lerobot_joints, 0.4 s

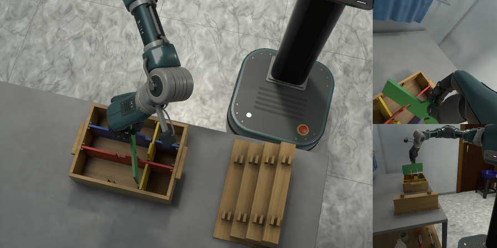R joints 112 64 -115 102 62 -90 103, 550 -385 241, 1 0 -100, 43 -90 0, 1, tips 15 38 124, 24 54 125, 6 54 125, -10 43 56, -22 42 51. Torso joints 698. Base. Camera 853 -152 1319, -31 -10 -94, -29 96 0
{"j1.pos": 112.4, "j2.pos": 63.7, "j3.pos": -115.5, "j4.pos": 102.0, "j5.pos": 61.7, "j6.pos": -90.0, "j7.pos": 102.8, "grip.pos": 1, "thumb_x.pos": 14.9, "thumb_y.pos": 37.7, "thumb_z.pos": 124.4, "index_x.pos": 24.1, "index_y.pos": 54.4, "index_z.pos": 125.4, "middle_x.pos": 5.9, "middle_y.pos": 53.7, "middle_z.pos": 125.1, "ring_x.pos": -9.7, "ring_y.pos": 43.0, "ring_z.pos": 55.6, "little_x.pos": -22.0, "little_y.pos": 42.0, "little_z.pos": 50.7, "t1.pos": 697.7, "forward.pos": 0.0, "left.pos": 0.0, "turn_left.pos": 0.0}

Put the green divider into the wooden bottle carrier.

{"j1.pos": 108.9, "j2.pos": 60.6, "j3.pos": -114.5, "j4.pos": 91.9, "j5.pos": 65.3, "j6.pos": -98.3, "j7.pos": 115.2, "grip.pos": 0, "thumb_x.pos": 15.9, "thumb_y.pos": 50.4, "thumb_z.pos": 120.2, "index_x.pos": 22.6, "index_y.pos": 49.5, "index_z.pos": 123.5, "middle_x.pos": 5.5, "middle_y.pos": 46.3, "middle_z.pos": 121.5, "ring_x.pos": -9.9, "ring_y.pos": 42.3, "ring_z.pos": 55.9, "little_x.pos": -21.3, "little_y.pos": 41.2, "little_z.pos": 51.1, "t1.pos": 697.6, "forward.pos": 0.0, "left.pos": -0.1, "turn_left.pos": 0.0}
